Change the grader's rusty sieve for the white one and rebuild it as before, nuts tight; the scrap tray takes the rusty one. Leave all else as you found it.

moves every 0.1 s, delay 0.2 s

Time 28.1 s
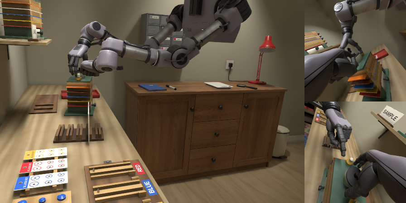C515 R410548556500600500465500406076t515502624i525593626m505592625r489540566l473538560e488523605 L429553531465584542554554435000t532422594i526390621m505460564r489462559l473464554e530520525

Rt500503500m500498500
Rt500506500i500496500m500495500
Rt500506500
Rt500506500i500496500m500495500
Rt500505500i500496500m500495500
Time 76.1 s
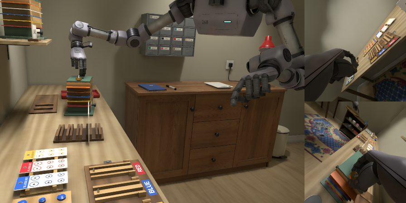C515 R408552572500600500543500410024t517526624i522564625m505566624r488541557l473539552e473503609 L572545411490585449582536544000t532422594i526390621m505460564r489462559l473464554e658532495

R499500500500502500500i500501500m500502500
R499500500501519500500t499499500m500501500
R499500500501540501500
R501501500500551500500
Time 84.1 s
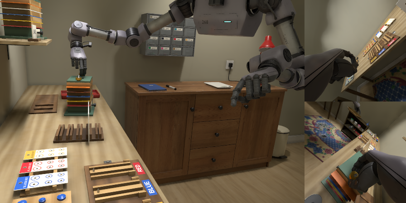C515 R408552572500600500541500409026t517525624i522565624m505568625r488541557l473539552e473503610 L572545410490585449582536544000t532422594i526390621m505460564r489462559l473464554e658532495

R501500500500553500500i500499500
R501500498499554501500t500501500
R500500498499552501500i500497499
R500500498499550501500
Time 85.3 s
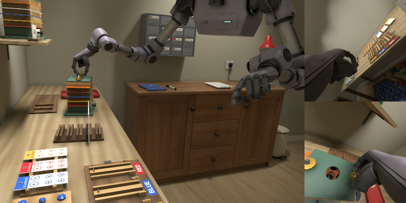C515 R407552572500600499406500534027t516525624i522565624m505568625r489540559l473538553e497527607 L573545411490585449582536544000t532422594i526390621m505460564r489462559l473464554e658532495

R500500499501536499500t500507499i500498500m500498499r500500502l500500502
Rt501514497i499493499m500495497r500501498l500501498
Rt502520494i499491498m500490496r500500497l500500497
R501501500501497500500t501516496m500491497r500500497
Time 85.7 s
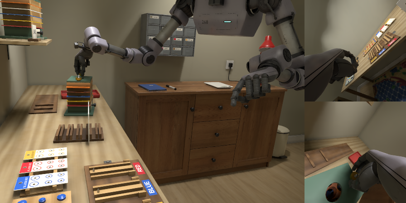C515 R407552571500600499435500576024t515528624i522566624m505568625r489540565l473538558e493525590 L572545410490585449582536544000t532422594i526390621m505460564r489462559l473464554e658532495

R501501500501481500500t501515496m500490497r500500497l500500498
R501501501500461499500t501516495m500489496r500500497l500500498
R501501502500450499500r500500497l500500498
R501500501500446500500t499517495i500495499m500489496r500501497l500501498
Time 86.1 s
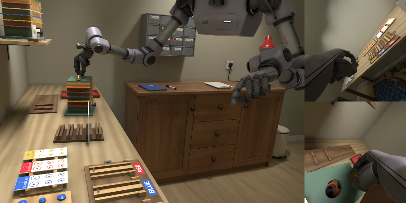C515 R407552571500600500416500554020t517530624i522563624m505566625r489540561l473538555e496527598 L572545410490585449582536544000t532422594i526390621m505460564r489462559l473464554e658532495

R501500501500444500500
R501500502500445500500t498517495r500501498l500501498
R501500502499445499500
R500500502499445499500t497518494r500501498l500501498
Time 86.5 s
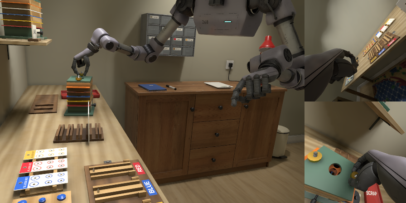C515 R408552571500600501403500476019t518529624i522562624m505565625r488541558l473539553e496521626 L573545410490586449582536544000t532422594i526390621m505460564r489462559l473464554e658532495

R499500502499446499500
R499500503499449500500
R498500503499449500500
R498500503499448499500
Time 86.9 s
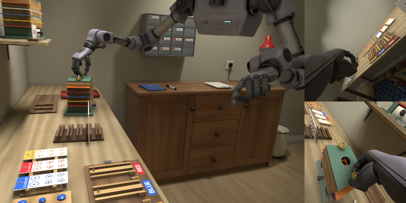C515 R409552572500600501450501414019t517529624i522562624m505565625r488542556l472540551e487506637 L573545411490585449582536544000t532422594i526390621m505460564r489462559l473464554e658532495

R497499502499446499500t498509498i500498500m500495499
R497500501499445500500t500499500i500499500m500499500
R499499500499456500500i500499500m500500499
R500499499500477499500t500499500i500499499m500501500
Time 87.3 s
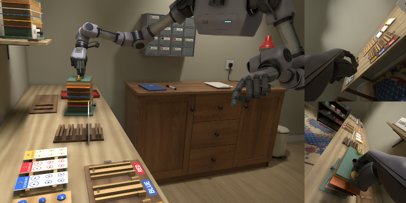C515 R408552573499600500533500406022t518528624i522565625m505566625r488542556l472540551e476504617 L572545411490585449582536544000t532422594i526390621m505460564r489462559l473464554e658532495

Rt499500500
Rt499499500i500500499m500502500
R500499499
R500500499500513500500
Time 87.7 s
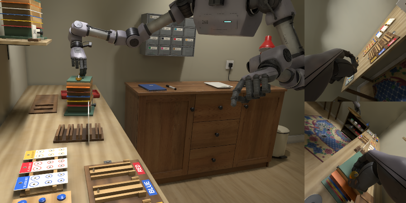C515 R408552573500600500544500410025t518527624i522565624m505567625r488542556l472540551e473502609 L572545411490585449582536544000t532422594i526390621m505460564r489462559l473464554e658532495

R499500500500535501500
R500501501500549500500
R501500499499552500500i500499500
R500500498499553501500
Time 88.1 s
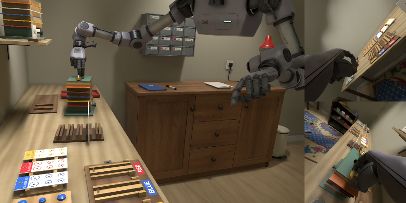C515 R408552572500600502492502400027t517526624i522566624m505568625r488542556l472540551e480505625 L573545411490586449582536544000t532422594i526390621m505460564r489462559l473464554e658532495

R500499498499552501500
R500500498499551501500
R499500498499553501500
R499500498500554501500
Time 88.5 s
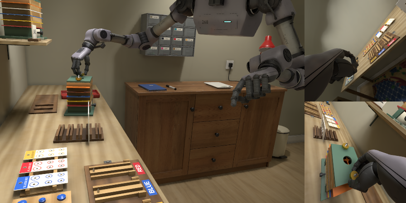C515 R408552572501600501424501435026t517526624i522565624m505568625r488542556l472540551e490509637 L572545411490585449582536544000t532422594i526390621m505460564r489462559l473464554e658532495

R498500499500554501500
R498500499501555501500r500500501
R498500500501555500500t499500500i500502501m500501500r500499504l500499503
R499500499501555500500t498499500i500504501m500499500r500498510l501498508
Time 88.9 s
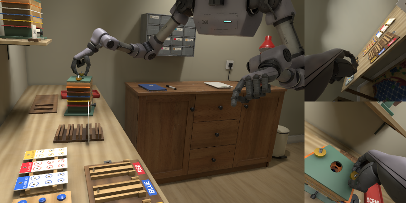C515 R407552572500600499400500501026t517526624i522565624m505568625r488542556l472540551e497524619 L572545411490585449582536544000t532422594i526390621m505460564r489462559l473464554e658532495

R499500500502555500500m500496500
R500500500502548500500
R500500499502527500500i500501500m500496500
R501500500t500505499i500499500m500498499
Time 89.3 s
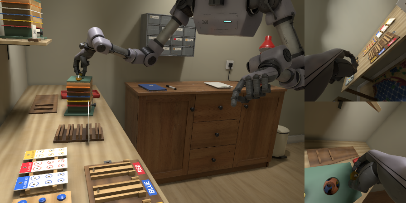C515 R407552572499600499430500571028t515525624i522569625m505567625r489540566l473538559e494526593 L572545410490585449582536544000t532422594i526390621m505460564r489462559l473464554e658532495

R502501500501500499500t501513497i500495499m500495497r500500498l500500498
R501501499500492499500t502519495i499491498m500492496r500500497
R500500500500473499500t501517495m500490496l500500497
R501500501500455500500m500488497r500500497
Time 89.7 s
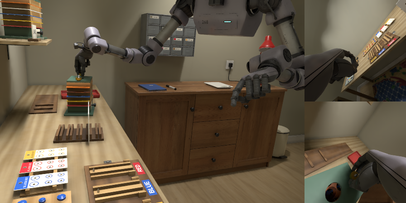C515 R407552571500600500432500573023t515529623i522565624m505568625r489540564l473538558e494526591 L572545410490585449582536544000t532422594i526390621m505460564r489462559l473464554e658532495

R501500501500448500500t500515496m500489497r500500497l500500498
R501500501500444500500l500500498
R501500501500444500500r500500497l500500498
R501500501499445499500
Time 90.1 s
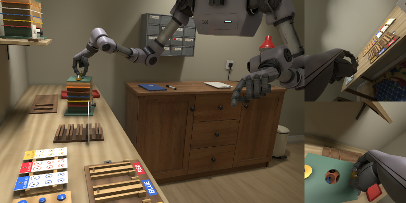C515 R408552571500600501400500499020t517529624i522563624m505565625r489540560l473538555e497526615 L573545411490586449582536544000t532422594i526390621m505460564r489462559l473464554e658532495

R500500502499444499500t498516495r500501497l500501498
R500500502499446500500
R500500502499448500500
R499500502499450499500r500501499l500501498
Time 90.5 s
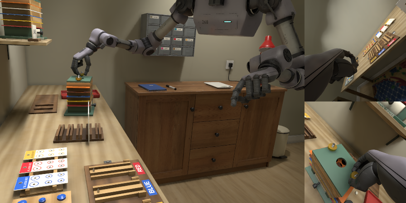C515 R408552571500600501427501432020t517529624i522563624m505565625r488541557l473538553e491510636 L573545411490586449582536544000t532422594i526390621m505460564r489462559l473464554e658532495

R498500502499449499500
R498499502499449499500t498513496m500493497r500501499l500501499
R497499502499446500500t499505499i500499500m500497499l500500501
R498500501499446500500t500499500i500499500m500499500r500499501l500499501
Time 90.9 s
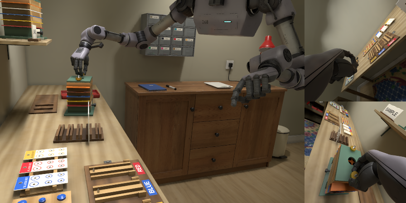C515 R409552572500600501492501400020t517530623i522563624m505566625r488542556l472539551e481505628 L573545411490585449582536544000t532422594i526390621m505460564r489462559l473464554e658532495

R499499499500465499500i500500499m500501500r500499501l500499501
R500499499500486499500t499499500i500500499
Rt499500500m500502500
Ri500501500
